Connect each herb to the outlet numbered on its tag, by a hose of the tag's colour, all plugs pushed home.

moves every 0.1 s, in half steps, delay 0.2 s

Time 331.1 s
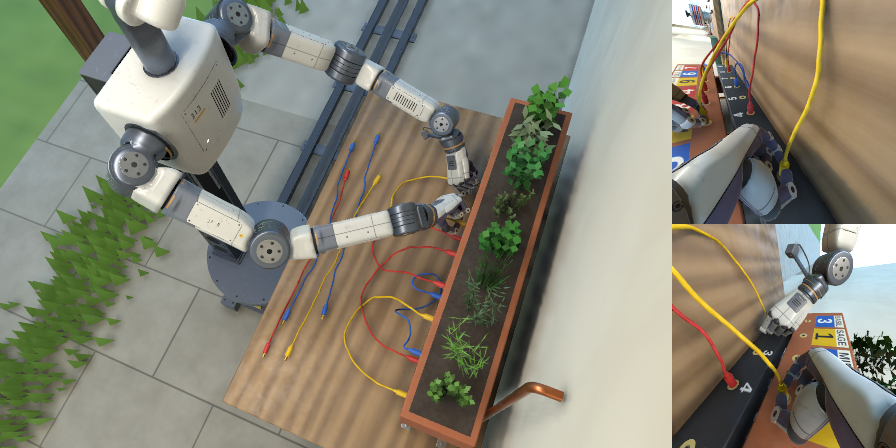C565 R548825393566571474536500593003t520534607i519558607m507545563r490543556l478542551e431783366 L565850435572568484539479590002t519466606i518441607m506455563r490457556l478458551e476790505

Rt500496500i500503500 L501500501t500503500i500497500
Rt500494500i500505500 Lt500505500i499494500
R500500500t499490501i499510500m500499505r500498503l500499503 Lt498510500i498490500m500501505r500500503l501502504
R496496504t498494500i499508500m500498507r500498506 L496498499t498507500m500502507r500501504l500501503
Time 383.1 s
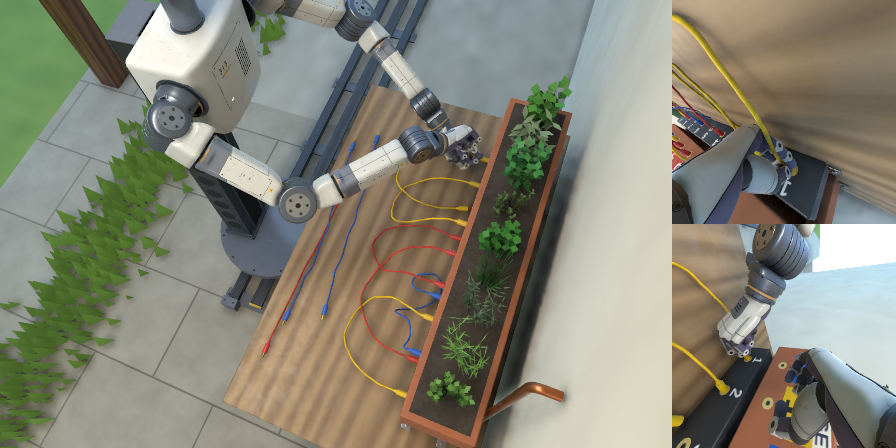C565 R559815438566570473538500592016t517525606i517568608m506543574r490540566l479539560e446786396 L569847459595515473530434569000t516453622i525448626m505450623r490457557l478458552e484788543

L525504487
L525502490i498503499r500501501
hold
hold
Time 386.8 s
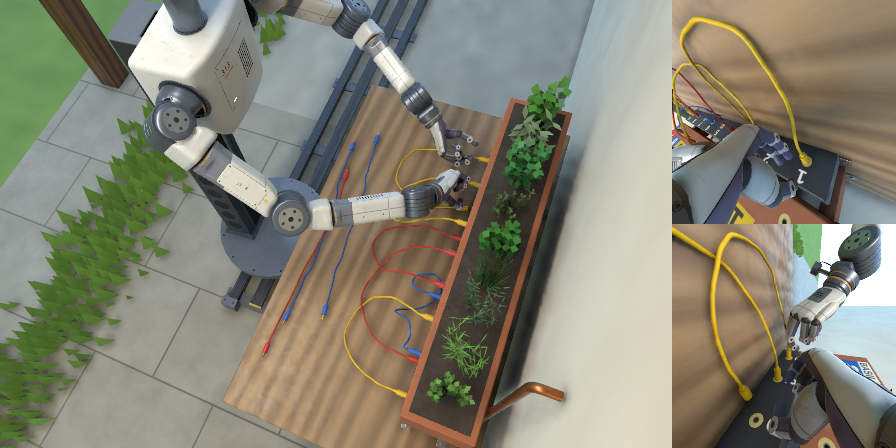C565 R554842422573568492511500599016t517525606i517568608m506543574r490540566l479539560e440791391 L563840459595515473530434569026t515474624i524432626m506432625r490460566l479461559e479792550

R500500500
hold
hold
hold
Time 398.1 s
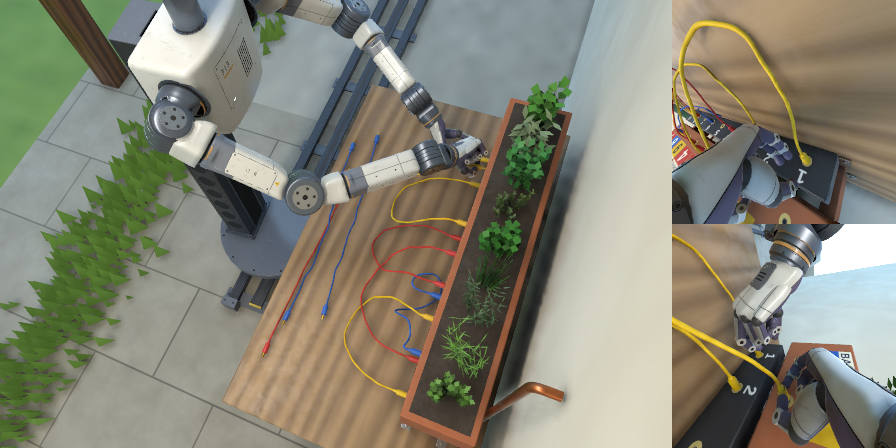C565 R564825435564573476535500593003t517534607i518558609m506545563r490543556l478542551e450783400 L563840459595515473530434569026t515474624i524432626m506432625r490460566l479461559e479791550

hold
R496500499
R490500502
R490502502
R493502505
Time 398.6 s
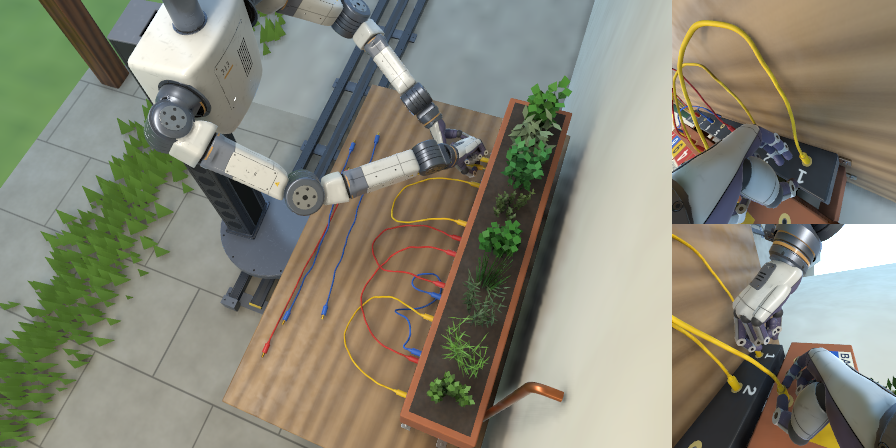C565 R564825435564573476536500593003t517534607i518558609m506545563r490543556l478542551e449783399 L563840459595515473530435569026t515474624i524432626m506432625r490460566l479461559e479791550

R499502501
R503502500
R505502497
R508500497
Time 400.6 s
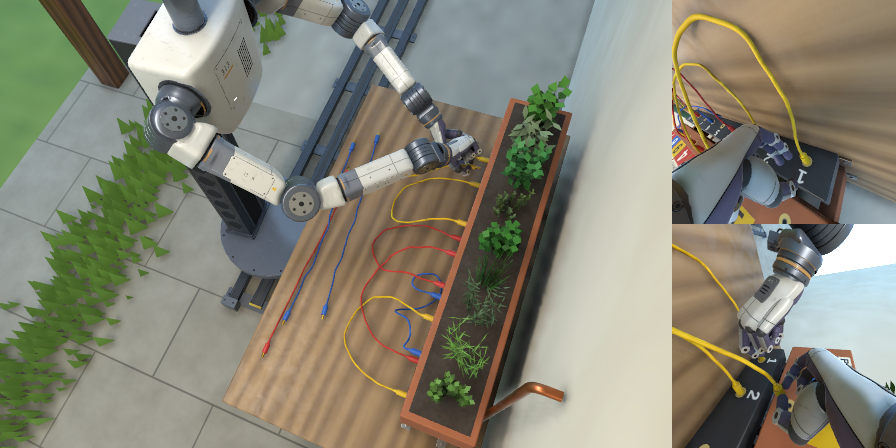C565 R560826437564573475536500593002t517534607i519556608m506545562r490543556l478542551e447786397 L563840459595515473530434569026t515474624i524432626m506432625r490460566l479461559e479791550

hold
hold
R501498501
R501498501
hold
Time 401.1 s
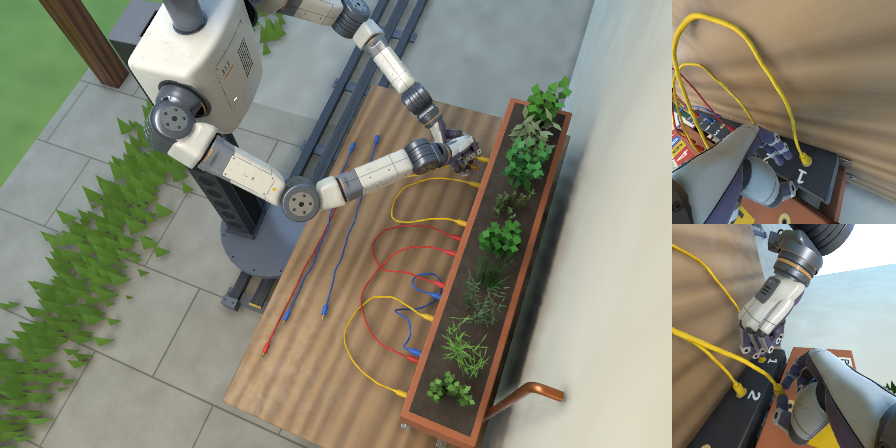C565 R560826437564573476536500593002t517534607i519556608m506545562r490543556l478542551e447786397 L563840459595515473530434569026t515474624i524432626m506432625r490460566l479461559e479791550

hold
R487504499
R473512497
R464536486500502497500
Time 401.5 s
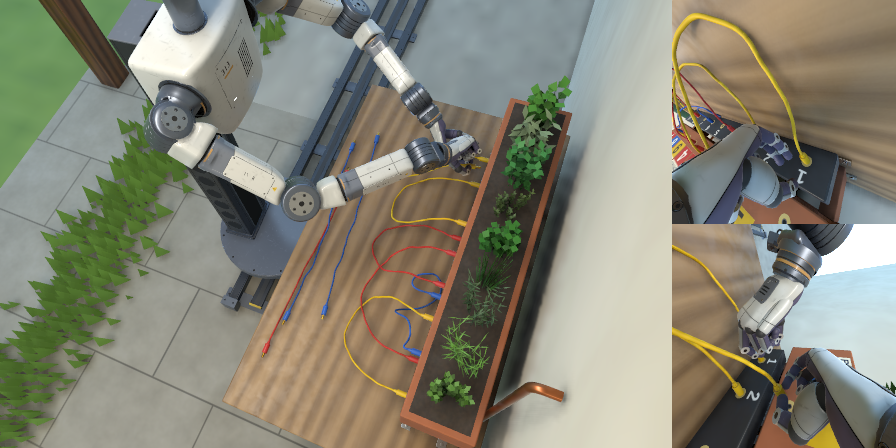C565 R560825437564573476536500593002t517534607i519556608m506545562r490543556l478542551e447786397 L563840459595515473530434569026t515474624i524432626m506432625r490460566l479461559e479791550

R463558475500504494500
R466576469498504493500
R467580468495502493500
R468584466495502493500
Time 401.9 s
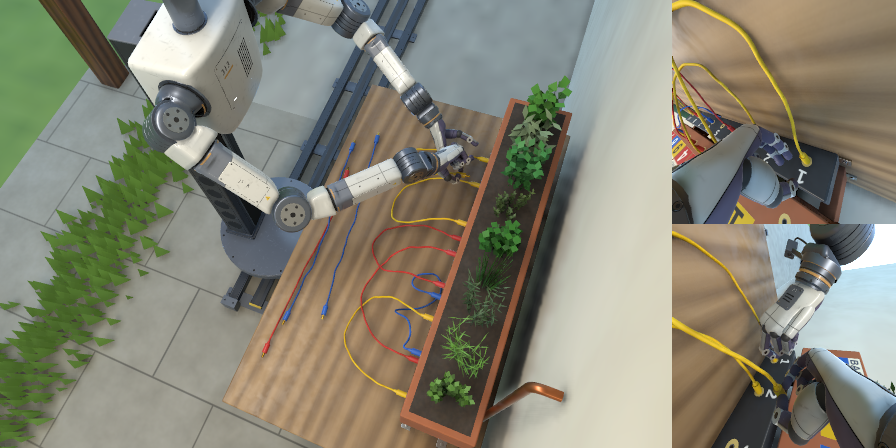C565 R553834433565571474537499593002t517534607i519556608m506545562r490543556l478542551e440792393 L563840459595515473530434569026t515474624i524432626m506432625r490460566l479461559e479791550

R471580469498502493500t500508495i502491494
R479566476498502496500t500503498i501497498
R486548485t500499500i500501500
R494528495t500496501i499503500
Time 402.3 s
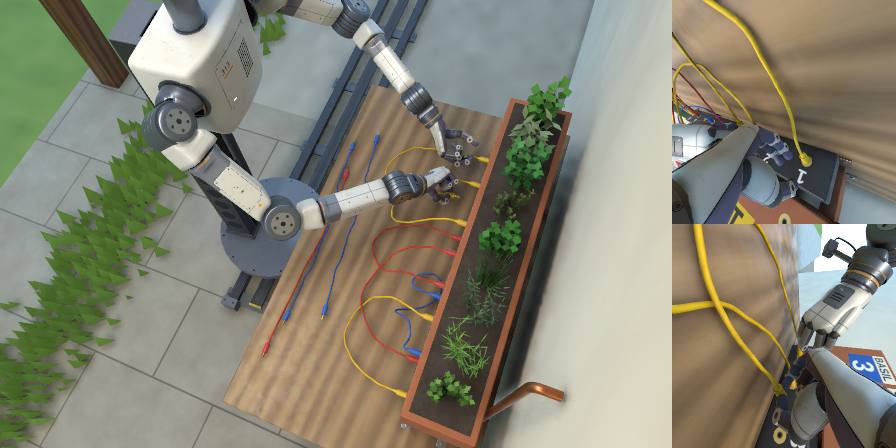C565 R547851427568568472539500592002t517534607i519556608m506545562r490543556l478542551e432799391 L563840459595515473530434569026t515474624i524432626m506432625r490460566l479461559e479791550

R499512499t500494501i499506500
Rt500497500i499507500m500499505r500498504l501498503
R501502501t500506499i500495500m500498512r500497510l501497509
R504504498t500506499i500495500m500499511
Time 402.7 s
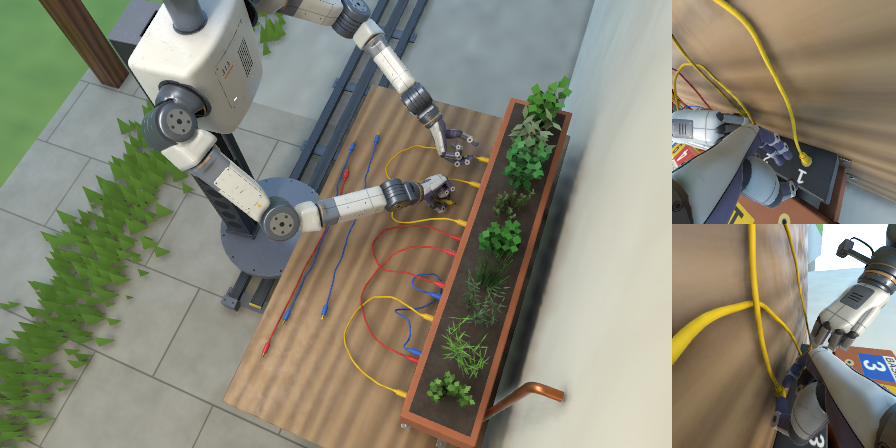C565 R546856425568567471539500592010t517529607i518562608m506545564r490543557l478542551e431800391 L563840459595515473530434569026t515474624i524432626m506432625r490460566l479461559e479791550

R505506497i501494500r500499506
R504506498t500499499i500499499
Rt501503498i501495497m500500499r500500499l500500499
Rt502508496i502491494m500500497r500500497l500500497
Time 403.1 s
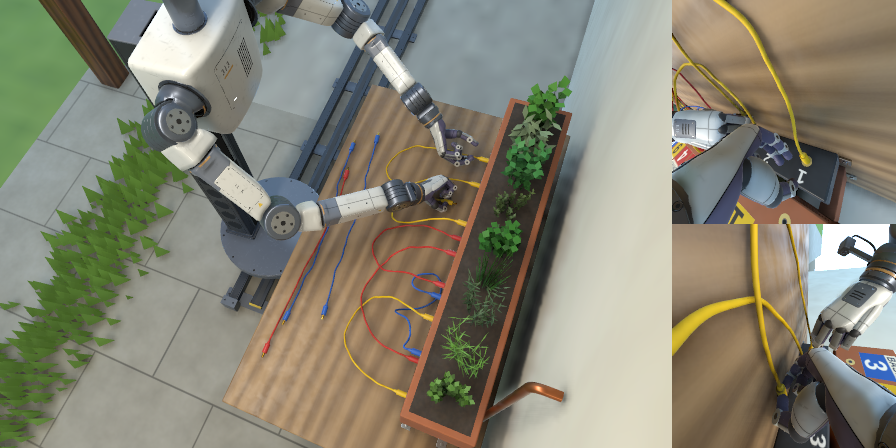C565 R546856425568567471539500592002t517533607i518558609m506543574r490540566l479539560e432799392 L563840459595515473530434569026t515474624i524432626m506432625r490460566l479461559e479791550

Rt502511495i502489493l501500497
Rm500500497r500500497
R500504500t501512494i502488493m500500497r500500497l501501498
Rm500500497l501500498
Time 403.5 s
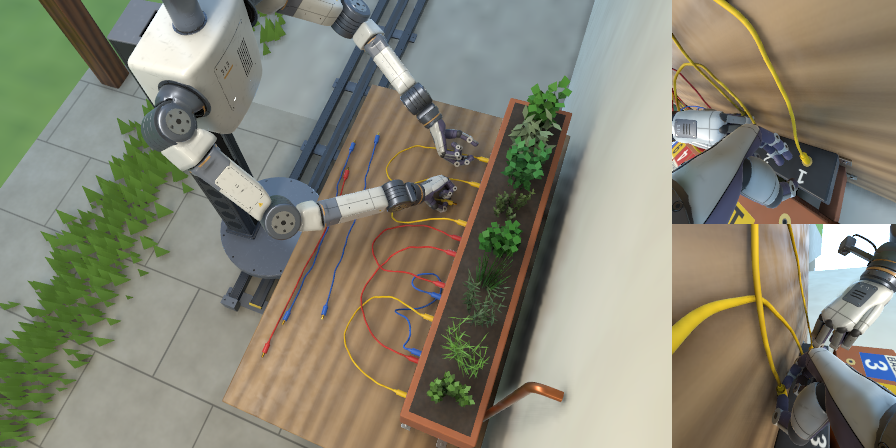C565 R546856425568567471539500592002t518533606i518557608m507544571r490540562l479539557e432799392 L563840459595515473530434569026t515474624i524432626m506432625r490460566l479461559e479791550

Rm500500497r500500497l500500498
Rm500500497l500500498
Rt501511494m500500497r500501497l500500498
hold
Rm500500497r500501498l500501498
R500502500
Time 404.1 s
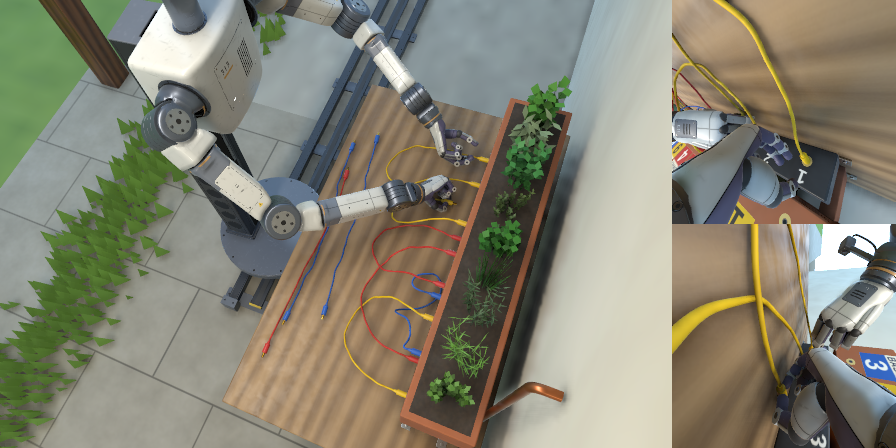C565 R546856425568567471539500592002t518534606i518557608m507544565r490541558l479540553e432799392 L563840459595515473530434569026t515474624i524432626m506432625r490460566l479461559e479791550

R501492501
R500476503m500501499r500501499l500501499
R502448507t501508496i502491495
R502424510t500504498i501494497m500501499r499501499
R504410514r499502499
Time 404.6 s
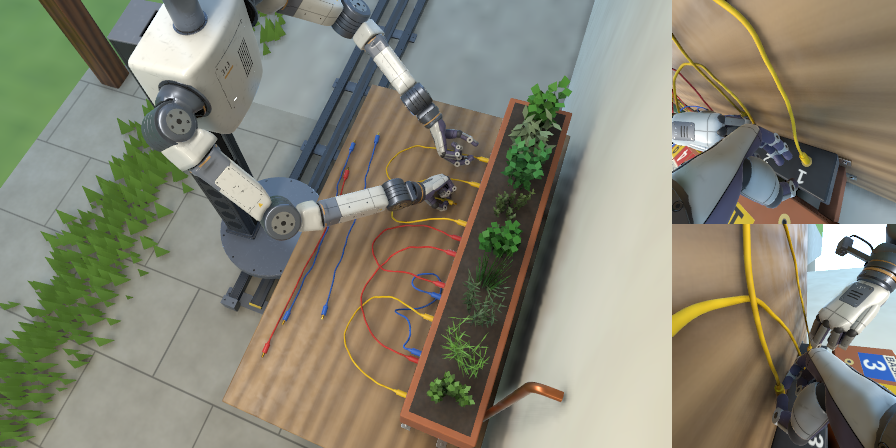C565 R547853425568568471539500592002t518534606i518557608m507544563r490542556l478541551e431799390 L564840459595515473530435569026t515474624i524432626m506432625r490460566l479461559e479791550

R504404517
R507404519t500505497i501495497r500501500
R507410522t501505498i501496498
R512432538t501504499i501497499
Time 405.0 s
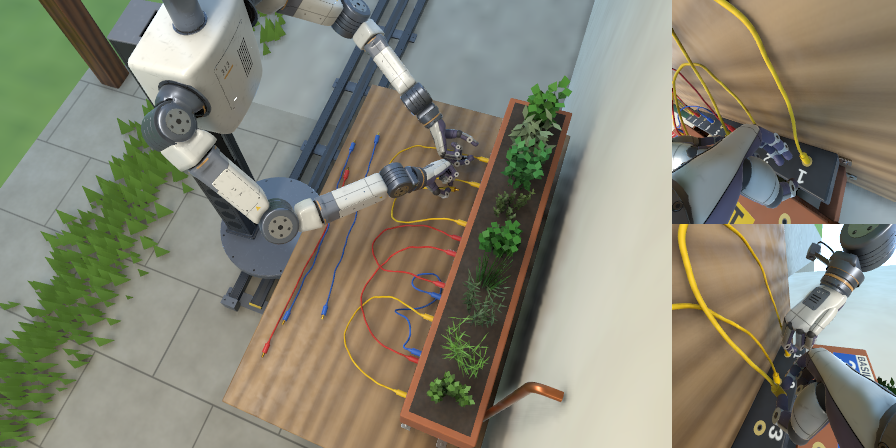C565 R547837428568567471539500592000t518535606i519554607m507545562r490543556l478542551e431798388 L563840459595515473530434569026t515474624i524432626m506432625r490460566l479461559e479791550

R520456553t500502502i500499502m500499512r500497510l501497509
R535488545
R545508527t499503502i499500502
R541514508t500504500
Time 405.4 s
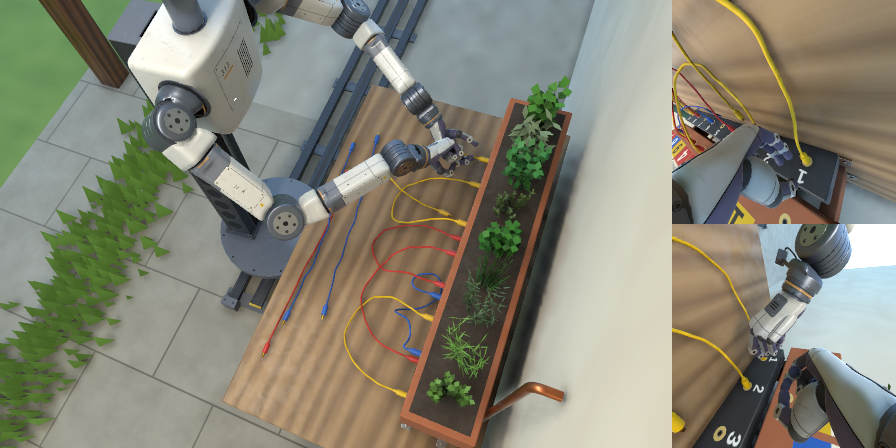C565 R550822435568567471539500592000t518539605i520551606m507544565r490542558l478540553e436794391 L563840459595515473530434569026t515474624i524432626m506432625r490460566l479461559e479791550

R523506499t500503498i500497498m499500500l500501500
Rm500500497r500500498l500501498
Rr500500497l501500497
Rm500500497r500500497l501500497
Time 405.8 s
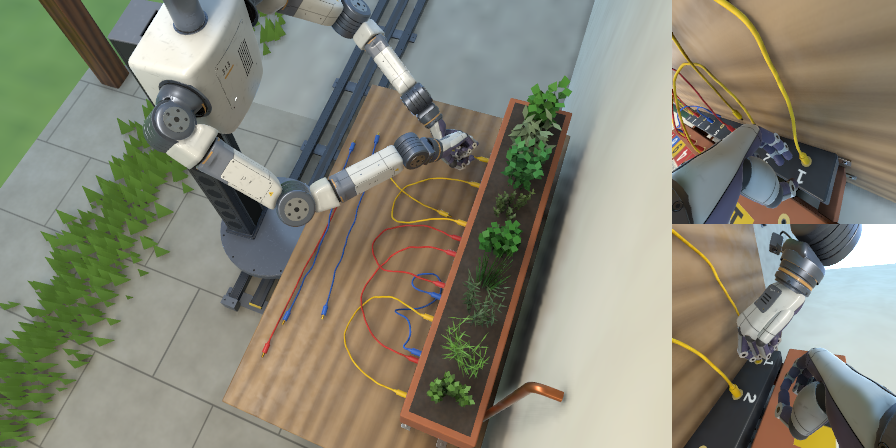C565 R557824439568568471539500592000t517540606i519552608m506544574r490540566l479539559e442791397 L564840459595515473530435569026t515474624i524432626m506432625r490460566l479461559e479791550

Rm500500497r500500497
Rr500501498l500501498 Lt500502500i500497500m500502499
R500500500 Lt500511502i498486502m499512491
Rr500501499 Lt500525501i497473501m499519474
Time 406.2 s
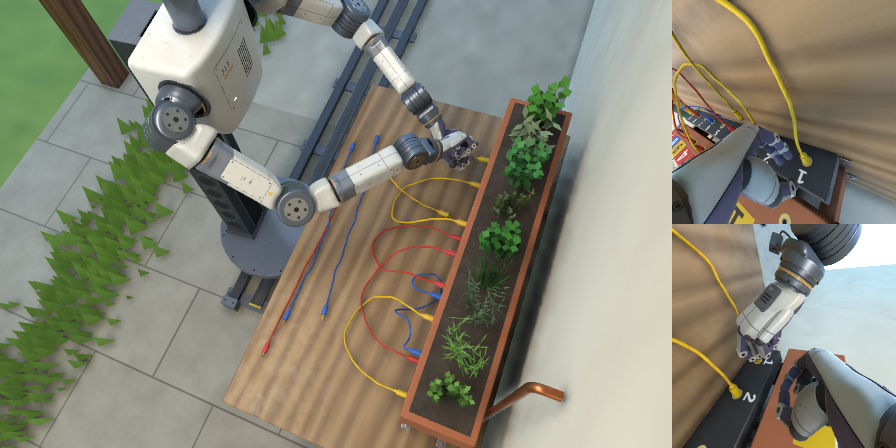C565 R557824439568567471539500592000t517540606i519551607m507544569r490540562l479539556e442791397 L563840459595515473530435569026t515474624i524432626m506433625r490460566l479461559e479791550

Lt500533499i493469498m500521458
Rt501502499 Lt500527497i494477496m501511462
Ri501498499 Li495488497
Lm501500491
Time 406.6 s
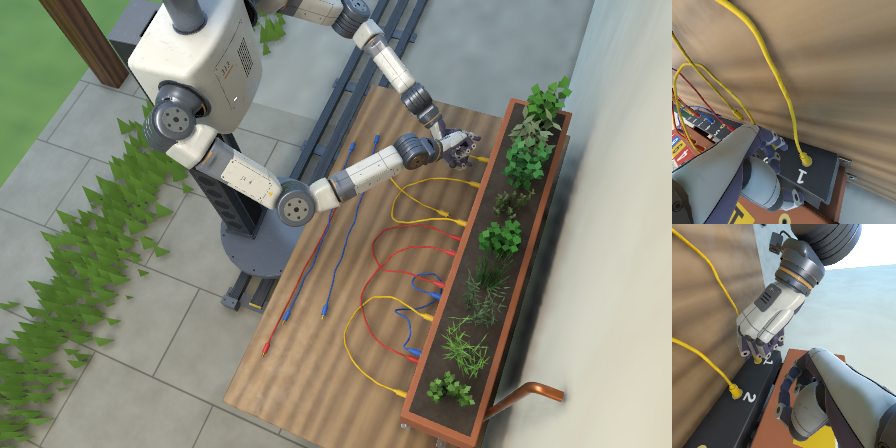C565 R557824439568567471539500592000t517540606i519551607m507544569r490541561l479540555e442791397 L563840459595515473530434569059t515502625i519402626m505456590r490460566l479461559e479791550

hold
Lt500499501i499502501
R490496493499502501500t500499500i499501500r500500501 L494500497504500501500t500489501i499512501
R474490484496506502500t499492502i498509501m500500503r500500502l500500502 L486496498510498501500t500488501
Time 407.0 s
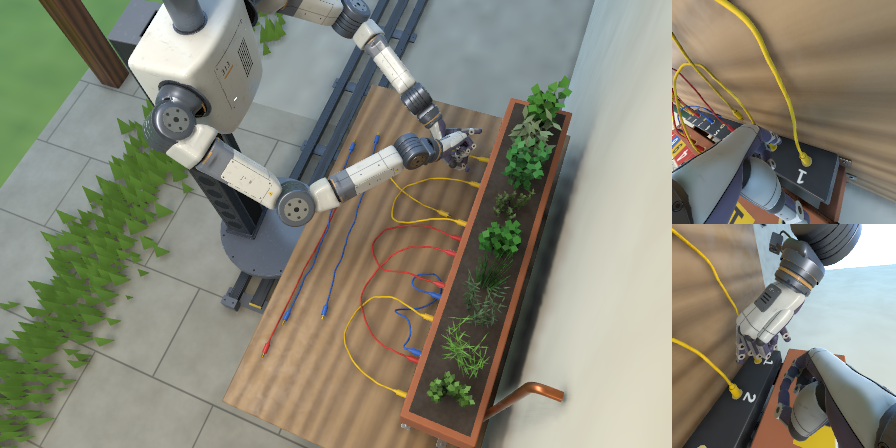C565 R557824439568567471539500592000t518540606i520551607m507544569r490541561l479540555e442791397 L563840459595515473530434569071t515512623i516395624m506457575r490460566l479461559e479791550

R449482470492512503500t500487501i498516501m500500505 L474492496514494505500t500487501i500513496
R425474457486518506500t500487500i498516500m500500505r500500502 L463488494516490512500i500512488
R412468448485522508500r500500502l500500502 L457484491511490518500i501513483
R409466445486524509500r500500502 L457484488503490524500t500500497i501510487
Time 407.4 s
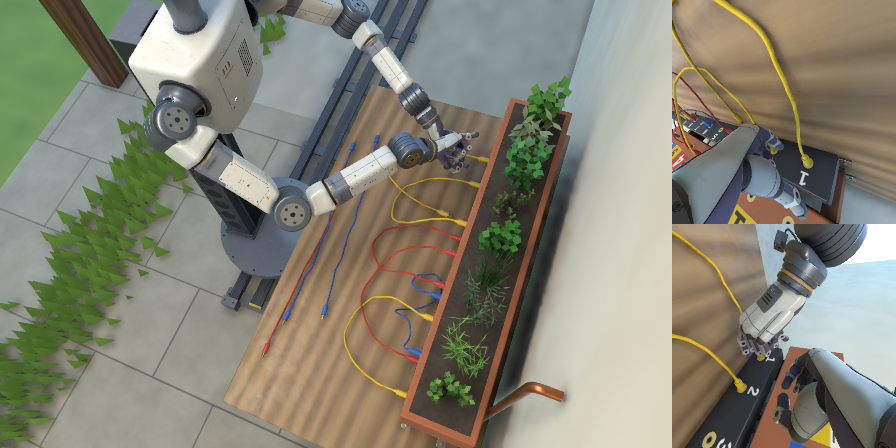C565 R552822435566567466543504590004t517533607i518560608m507544571r490541562l479540557e439793393 L561840459595518476530431566052t515500626i515409625m506457575r490460566l479461559e479792550

R411472444488526508500r500500502 L465490479493490529500t501496493i502510494
R413480441488526508500 L474498463487492529500t501490486i501509499
R416494435491528508500i500499500r500499501l500499501 L482504449483494528500t501489484i501505500
R420504428495528506500r500499501 L487504440479494527500t500490488i500503500
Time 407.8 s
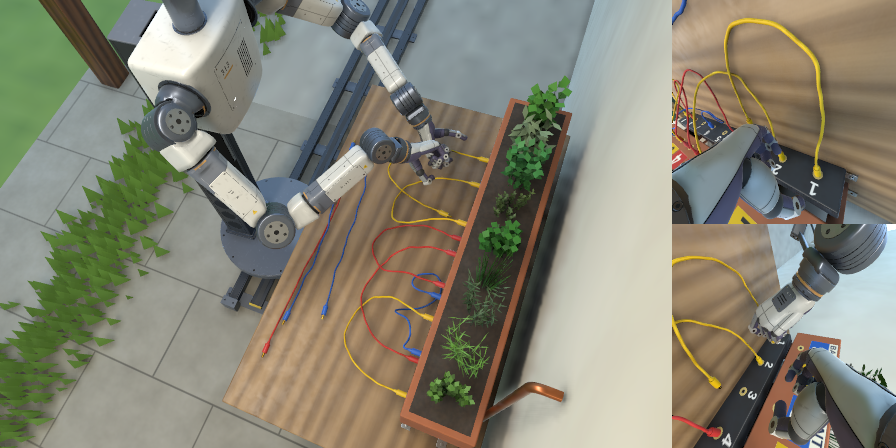C565 R533815424555566450556514581017t517525606i517570608m507544574r490541565l478540558e428798385 L552837456593534483536434566039t515495623i516425608m506457575r490460566l479461559e480792549

R421514424497528503500 L488504436477494525500t500491494
R422516422500528500500l501500500 L487506437479496524500t501492499
R421518424504528496500 L487508437479496524500t500499499i501504498m500500499r500500499
R421518424507528493500 L488506438477496525500t500499500i500501500m500499500r499500500
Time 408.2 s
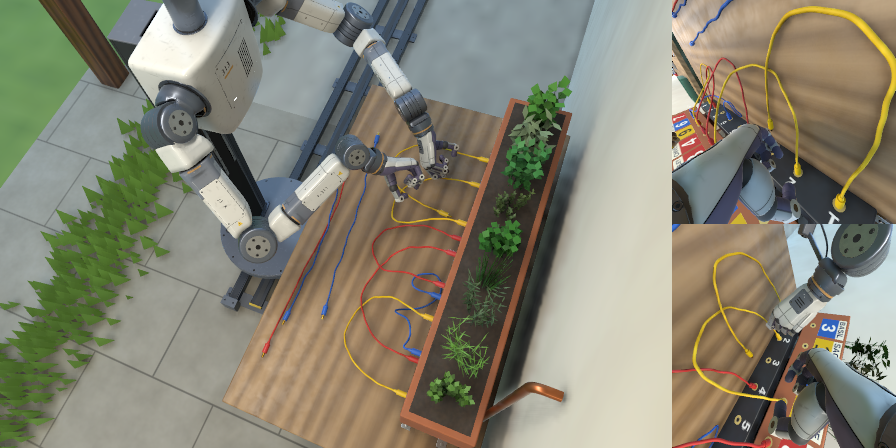C565 R513816407541566436572520567017t517525606i517569608m507544574r490540566l478539559e412802375 L548839442584550480545455577021t516479607i517431608m506457575r490460566l479461559e481793538

R419518422507526490500 L487506437476498524500i500501500
R424516423507524490500 L488504438477498522500t501494499i501504499m500500498r500500498l500500499
R422518422506524487500 L488506438477498522500t501497500i500499500m500501500r501500500l501500500
R424518423508524485500 L488506438477498522500l500500501
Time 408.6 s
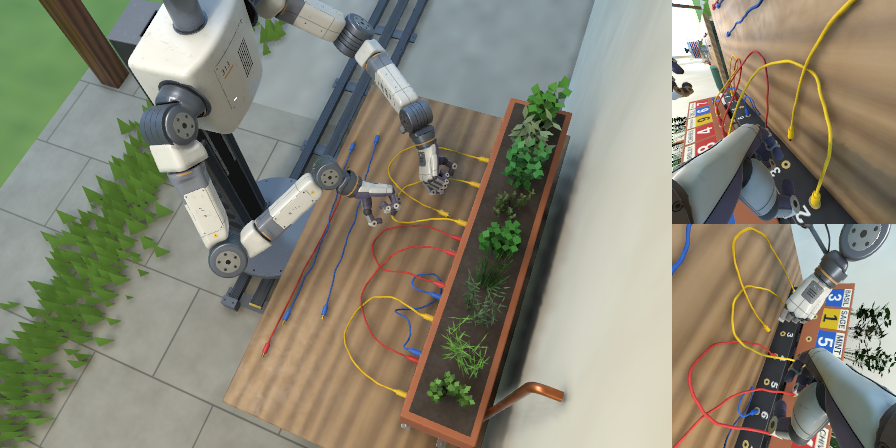C565 R496819391532567433584512552017t517525606i517569608m507544574r490540566l479539559e391803367 L545841429575561473549476584018t516477607i517433608m506456574r490460566l479461559e481794529

R436514437506518487500 L490506448480498520500m500500501r500500501l500500501
R454510456504512490500 L492504464485498514500
R476506476501508496500 L496504480491500508500
R491502492
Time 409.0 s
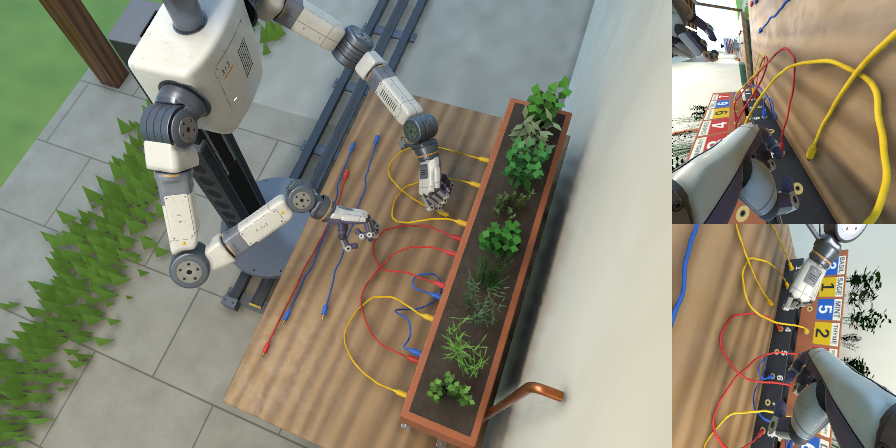C565 R481822376529567432592501540017t517525606i517569608m507544574r490540566l479539559e372798362 L542842417566567465550497587015t517474607i517432607m506457574r490460566l479461560e480795520

hold
hold
hold
hold
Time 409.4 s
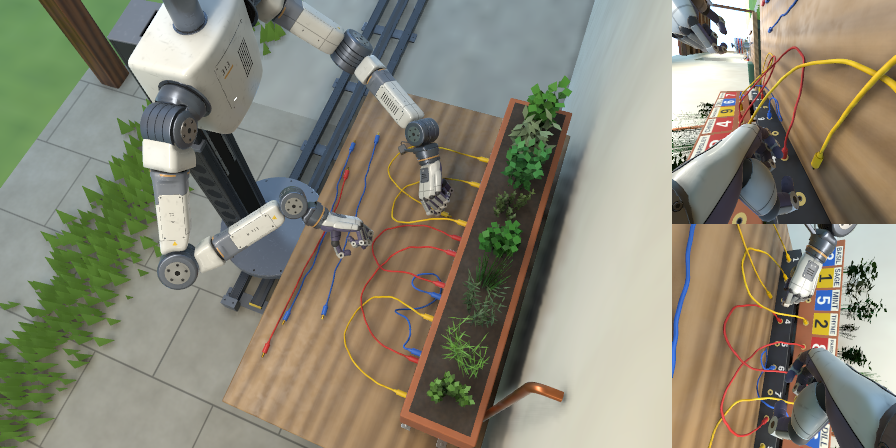C565 R479823374528567431593500538017t517525606i517569608m507544574r490540566l479539559e371798362 L542842415564567463550500587015t517474607i517432607m506457574r490460566l479461560e480795519

R500502500
R499502499
R499502499
hold
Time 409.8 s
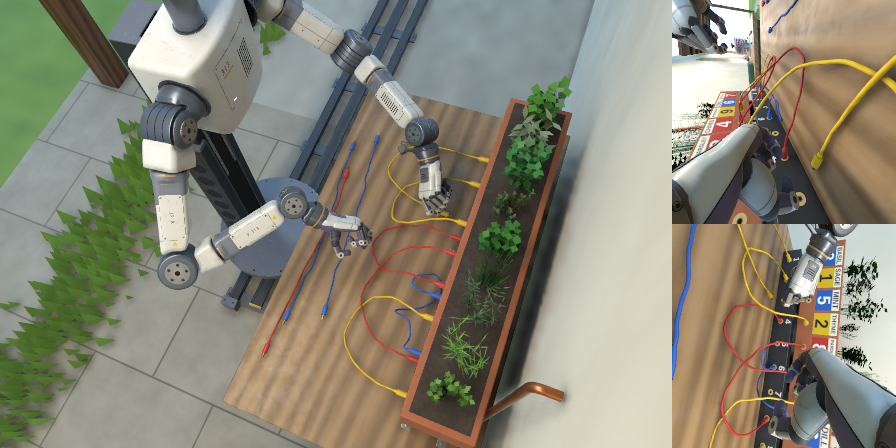C565 R479823374528567431593500538017t517525606i517569608m507544574r490540566l479539559e371798362 L542842415564567463550500587015t517474607i517432607m506457574r490460566l479461560e480795519

hold
L500514500
L500532500
L499550501
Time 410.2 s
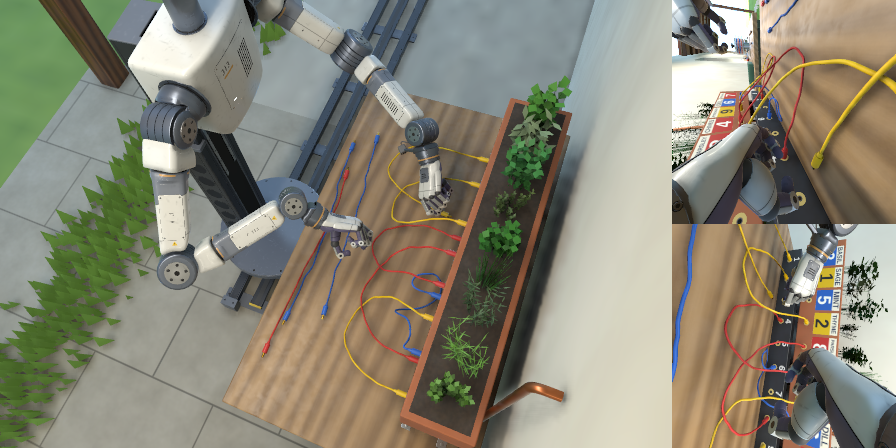C565 R479823374528567431593500538017t517525606i517569608m507544574r490540566l479539559e370798362 L542843415564567463550500587015t517474607i517432607m506457574r490460566l479461560e480795519

L500558500
L500554500
L500538500t500495500i500505500
L501520501
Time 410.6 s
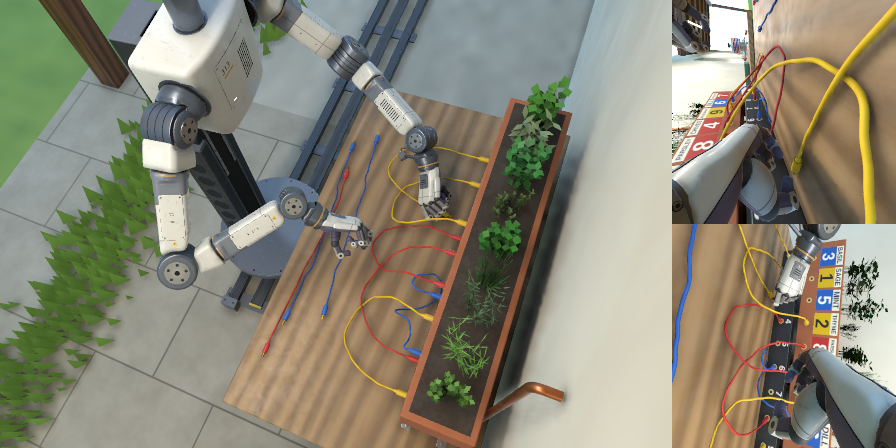C565 R479823374528567431593500537017t517525606i517569608m507544574r490540566l479539559e371798362 L542853416564567463550500587015t517474607i517432608m506457574r490460566l479461560e477797516

L500510500i500505500
Li500505500
Lt500499500i500505500
Lt501498500i501505500
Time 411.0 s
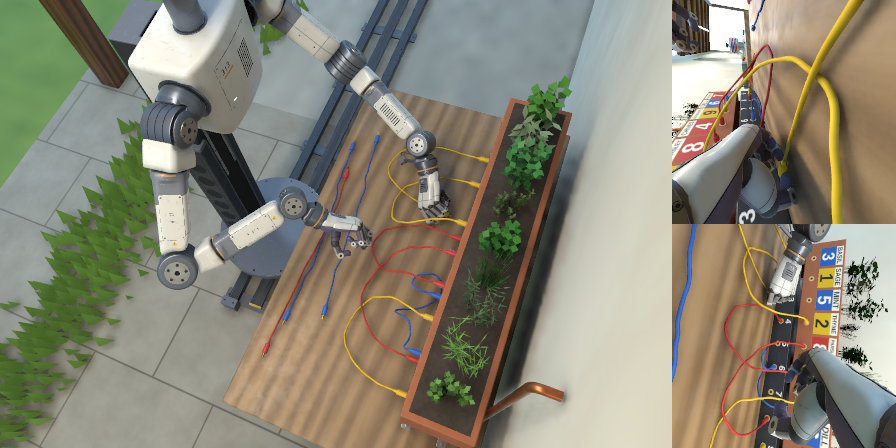C565 R479823374528567431593500538017t517525606i517569608m507544574r490540566l479539559e371798362 L542857416564567463550500587008t517470606i518437608m506457574r490460566l479461560e475798513

Lt501497500i501505500
Lt501496500i501505500
Lt500499499i500502499
Lt501495497i501505497m500500498r500499498l500500498
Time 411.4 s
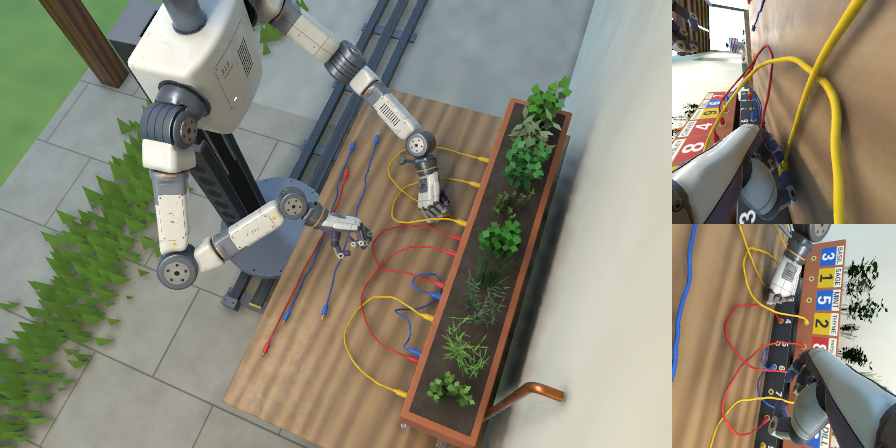C565 R479823374528567431593500538017t517525606i517569608m507544574r490540566l479539559e371798362 L542857415564567463550500587003t517468607i519442608m506457574r490460566l479461560e475798513

Lt501491495i502509494m500500497r500500497l501500497
Lt501489495i502510494m500500497r500500497
Lt501488495i502512494m500500497r500500497l501499497
Lm500500497r500500497
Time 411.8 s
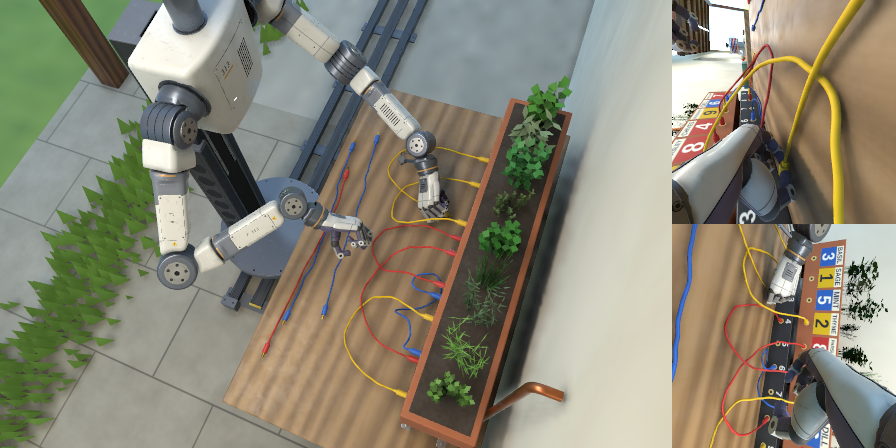C565 R479823374528567431593500538017t517525606i517569608m507544574r490540566l479539559e370798362 L542857415564567463550500587003t518467606i519442608m506457572r490460564l479461558e475798513

Lt501489494m500500497r500500497l500500498
Li500512493m500500497r500500497l500500498
hold
Lm500500497r500499497l500499498
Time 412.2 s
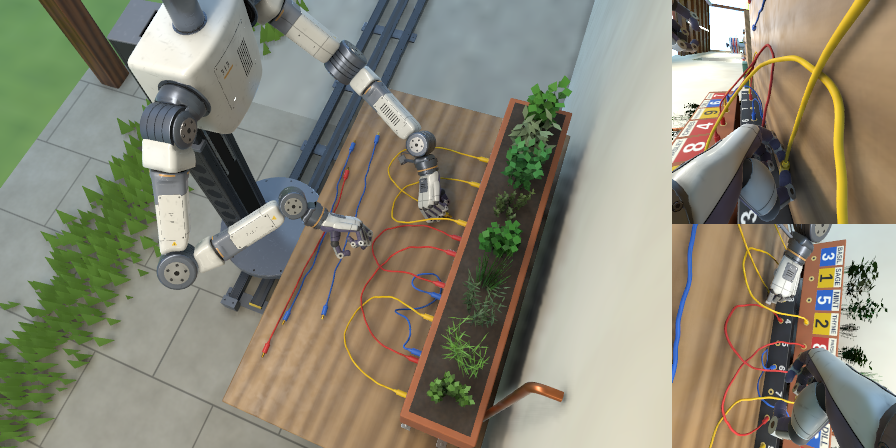C565 R479823374528567431593500538017t517525606i517569608m507544574r490540566l479539559e370798362 L542856415564567463550500587002t517466606i521442608m506456568r490460560l479460555e475798513

L501500501
L501488501
L503470505t501490495i502511494m500499498r499499499l500499498
L505440512500498500500t501494497i502507496
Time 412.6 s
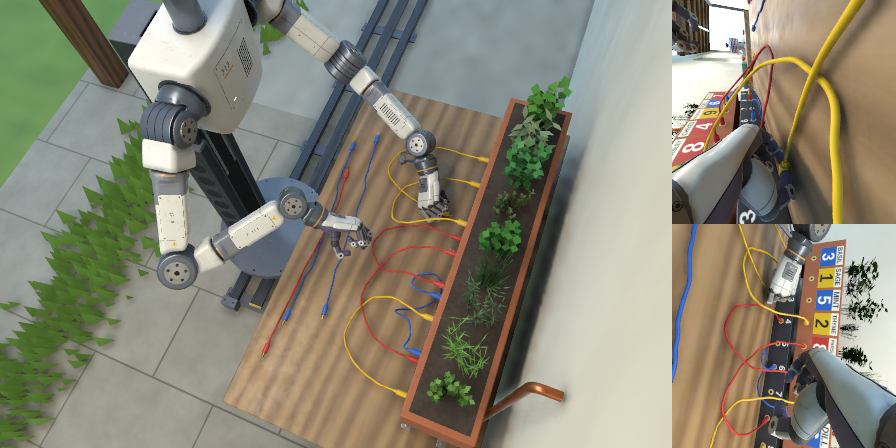C565 R479823374528567431593500538017t517525606i517569608m507544574r490540566l479539559e371798362 L542857416564567463550500587002t517467607i518442608m506456565r490459557l479459553e475798513

L507416519500496500500t501495498i501506497m500499498r500499499
L509400526500494500500r500499499
L510396531500494500500
L512400535500494500500t500494497i501507496r500499499
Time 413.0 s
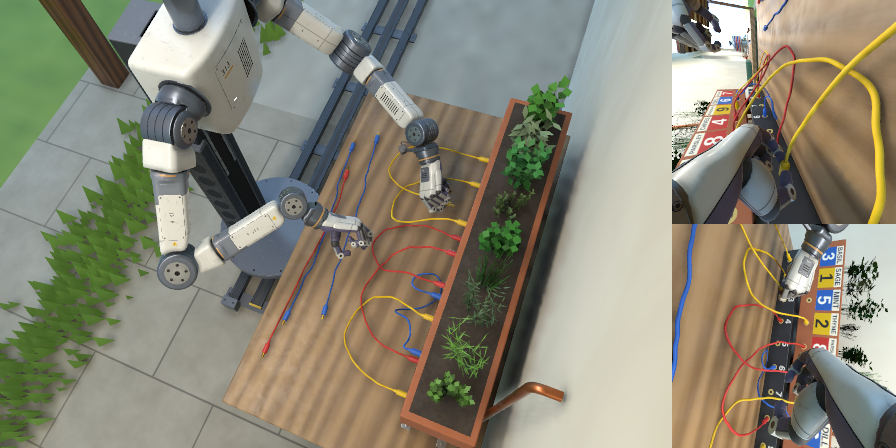C565 R479823374528567431593500538017t517525606i517569608m507544574r490540566l479539559e370798362 L543840420565567465548500588003t518467607i518442608m506455563r490458556l478458551e480795523

L515412543500492500500t500493496i501508495
L525442562500492500500t500494497i501507496
L533472578500492500500t500495497i501506496
L543500563499494501500i501507496
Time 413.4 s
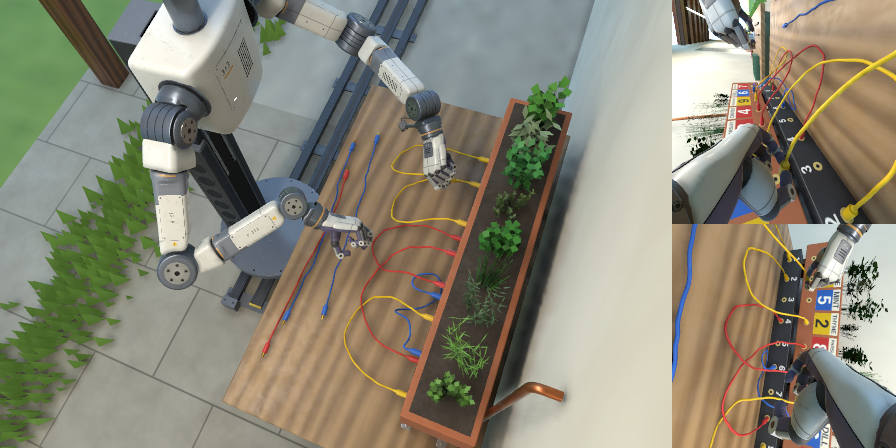C565 R479823374528567431593500538017t517525606i517569608m507544574r490540566l479539559e370798362 L547823429567567468543500590003t518467607i518442608m506455562r490457556l478458551e484790535

L553512537500494500500i501506497
L547516507
L535512491
L516506491
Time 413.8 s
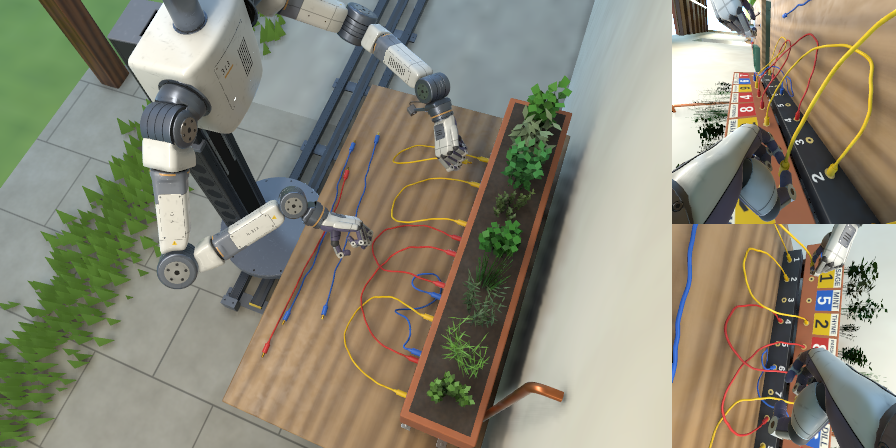C565 R479823374528567431593500538017t517525606i517569608m507544574r490540566l479539559e370798362 L556824438568567471539500592003t518467607i518442608m506455562r490457556l478458551e485789537

R500500500
hold
hold
hold
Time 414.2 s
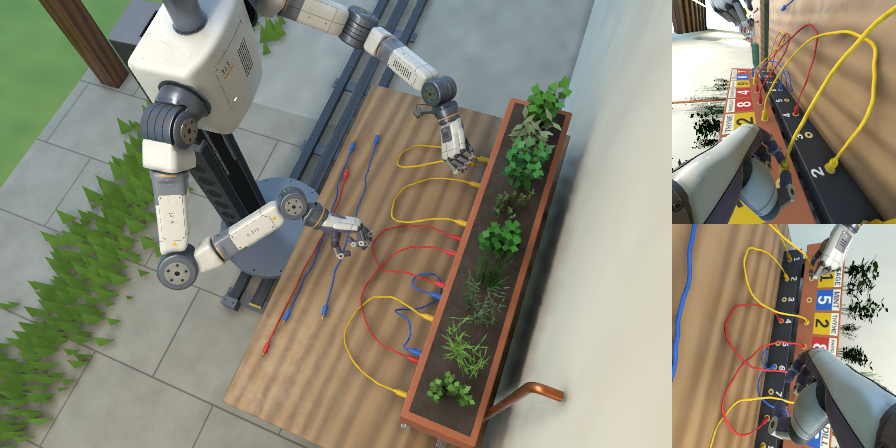C565 R479823374528567431593500538017t517525606i517569608m507544574r490540566l479539559e371798362 L558824437569567471539500592003t518467607i518442608m506455562r490457556l478458551e485788535

hold
L501502499
hold
hold
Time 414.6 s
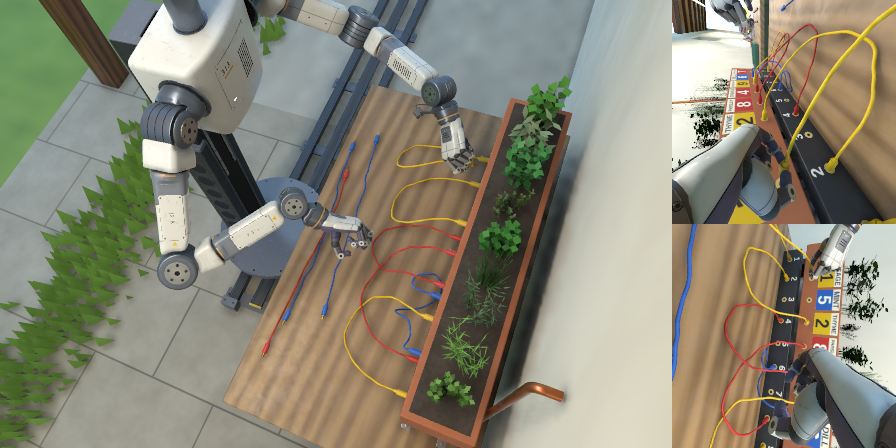C565 R479823374528567431593500538017t517525606i517569608m507544574r490540566l479539559e371798362 L559825437569567471539500592003t518467607i518442608m506455562r490457556l478458551e485788535

L500500500
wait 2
L512500495502502504500
L525500487502502507500
L529500486500502506500
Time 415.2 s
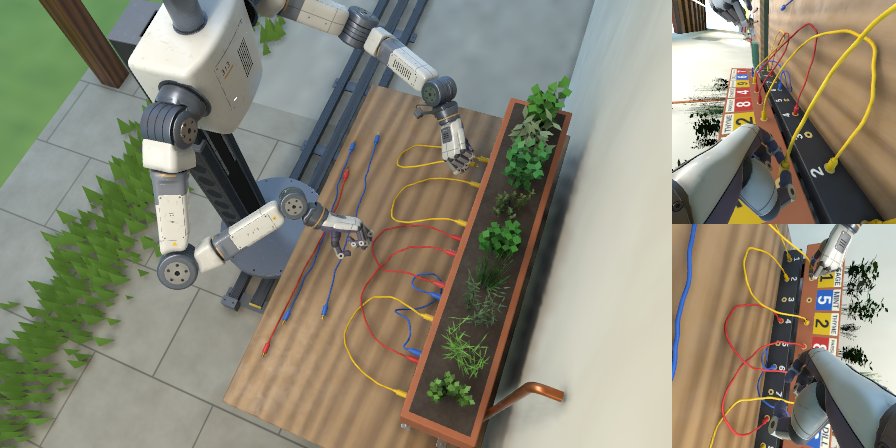C565 R479823374528567431593500538017t517525606i517569608m507544574r490540566l479539559e371798362 L559825437568568471540500592003t518467607i518442608m506455562r490457556l478458551e486788534

L522502487
L514500494501502501500
L507498498
L506500500
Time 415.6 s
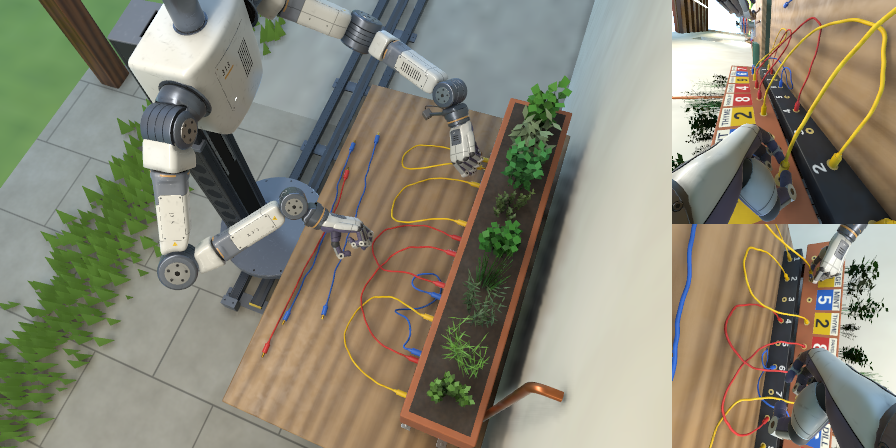C565 R479823374528567431593500537017t517525606i517569608m507544574r490540566l479539559e371798362 L564825434565570470541500591003t518467607i518442608m506455562r490457556l478458551e488785527

hold
hold
Lt500494497i502508495
Lt500493497i502509495
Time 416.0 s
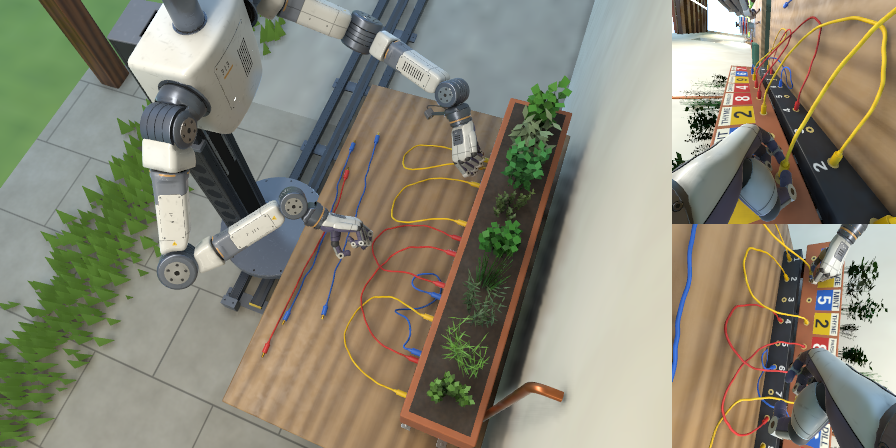C565 R479823374528567431593500538017t517525606i517569608m507544574r490540566l479539559e371798362 L565825434565570470541500591003t518467606i518442608m506455562r490457556l478458551e488785527

Lt499492496i502510494
L501500499t499493497i501509495
Lt500491496i502510494
L504500498t500490495i502511493
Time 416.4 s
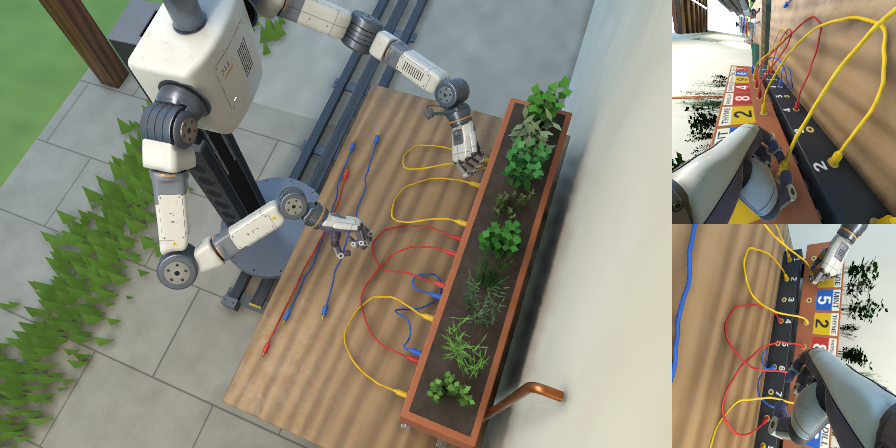C565 R479823374528567431593500538017t517525606i517569608m507544574r490540566l479539559e371798362 L565825434565570470541500591003t518467607i519442608m506455562r490457556l478458551e488785527

L507500498t500489494i502512492
hold
hold
hold
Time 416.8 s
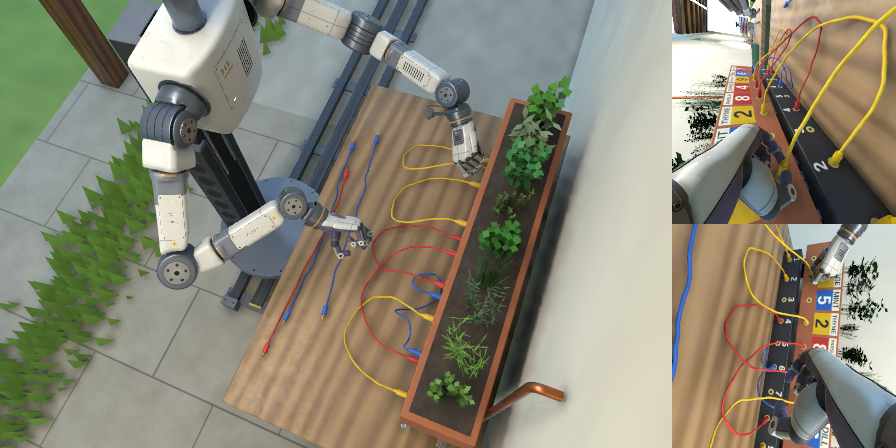C565 R479823374528567431593500538017t517525606i517569608m507544574r490540566l479539559e371798362 L565825434565570470541500591003t518467607i518442608m506455562r490457556l478458551e488785526

Lt500486492i503515491m500500501r500500501
Lt501477485i505522484l500500501
Lt502473481i506525480
L507502498t502472481i506526479
L510502498t502472480r499500499
L513500498m500500499l500500499
L514500496
